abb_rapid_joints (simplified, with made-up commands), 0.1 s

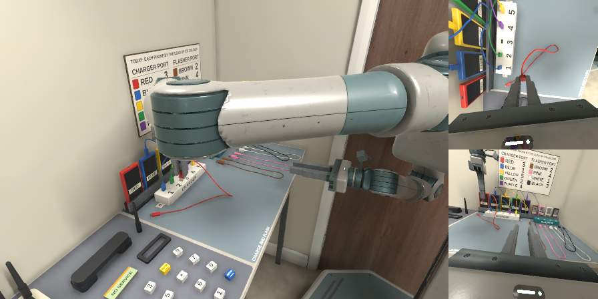R joints -4 5 -78 123 -73 -67 -123, 371 134 113, 96 28 -10, 28 -96 1, 26. L joints 94 66 -101 99 -89 79 -22, 585 454 147, 4 -5 -100, -82 -57 -1, 15. Torso joints 727. Base. Camera 7 814 569, 64 -61 -46, -69 -72 -1
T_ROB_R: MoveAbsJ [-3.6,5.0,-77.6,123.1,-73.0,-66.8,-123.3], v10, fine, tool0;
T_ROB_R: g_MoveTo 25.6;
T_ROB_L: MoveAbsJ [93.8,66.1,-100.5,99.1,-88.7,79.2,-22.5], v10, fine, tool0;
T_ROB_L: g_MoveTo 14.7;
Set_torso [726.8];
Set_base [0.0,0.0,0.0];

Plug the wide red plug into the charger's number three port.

T_ROB_L: MoveAbsJ [90.9,69.5,-98.3,103.4,-91.2,68.0,-1.6], v200, fine, tool0;
T_ROB_L: g_MoveTo 0.0;
Set_base [0.0,-0.1,0.0];
